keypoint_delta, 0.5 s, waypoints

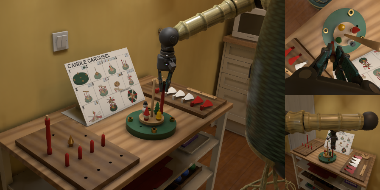R 132 568 1361, -1 100 0, -100 -1 -1, 14. Base. Camera 752, 2 41 91, 100 -6 0

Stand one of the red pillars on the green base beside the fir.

R500518500487500501515500501 B500500500
